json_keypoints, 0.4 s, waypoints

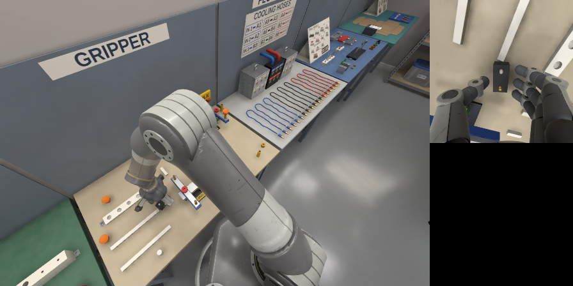R 237 470 900, 0 0 -100, 31 95 0, 50, tips 0 -38 175, 30 36 178, 0 36 178, -30 36 178. Base. Camera 13 170 1725, 59 10 -80, 17 -99 0
{"arm": {"points": [237.4, 470.6, 1020.5, 226.4, 436.9, 900.5, 248.2, 503.7, 900.4], "thumb": [0.0, -37.8, 175.5], "index": [30.3, 36.2, 177.9], "middle": [0.0, 35.8, 177.8], "ring": [-30.3, 35.9, 177.7]}, "base": [0.0, 0.0, 0.000]}

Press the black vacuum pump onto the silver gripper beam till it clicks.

{"arm": {"points": [237.9, 470.1, 998.2, 227.0, 436.5, 878.2, 248.9, 503.5, 878.2], "thumb": [0.0, -38.1, 175.6], "index": [30.3, 36.4, 177.8], "middle": [0.0, 36.2, 177.6], "ring": [-30.3, 36.1, 177.6]}}
